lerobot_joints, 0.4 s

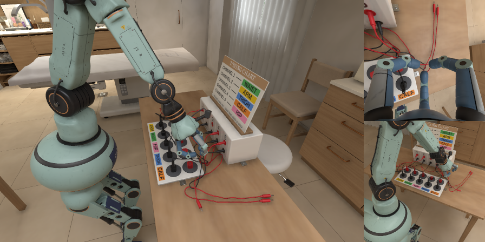R joints 31 12 130 -34 1 131, 393 -267 149, 40 -32 -86, -60 -80 2, 21, tips 0 -18 133, 16 9 133, -16 9 133. Torso joints 272. Base. Camera 232 -704 612, 18 80 -57, 97 -24 -2
{"j1.pos": 31.3, "j2.pos": 11.9, "j3.pos": 129.8, "j4.pos": -34.5, "j5.pos": 0.7, "j6.pos": 131.2, "grip.pos": 15, "thumb_x.pos": 0.0, "thumb_y.pos": -18.4, "thumb_z.pos": 132.8, "index_x.pos": 16.0, "index_y.pos": 9.3, "index_z.pos": 132.7, "middle_x.pos": -16.0, "middle_y.pos": 8.9, "middle_z.pos": 133.0, "t1.pos": 272.0, "forward.pos": 0.0, "left.pos": 0.0, "turn_left.pos": 0.0}

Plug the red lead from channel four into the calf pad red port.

{"j1.pos": 32.7, "j2.pos": 24.4, "j3.pos": 119.7, "j4.pos": -40.6, "j5.pos": 17.9, "j6.pos": 152.8, "grip.pos": 15, "thumb_x.pos": 0.0, "thumb_y.pos": -19.0, "thumb_z.pos": 132.8, "index_x.pos": 15.9, "index_y.pos": 9.3, "index_z.pos": 132.7, "middle_x.pos": -16.0, "middle_y.pos": 8.8, "middle_z.pos": 133.0, "t1.pos": 272.0, "forward.pos": 0.0, "left.pos": 0.0, "turn_left.pos": 0.0}
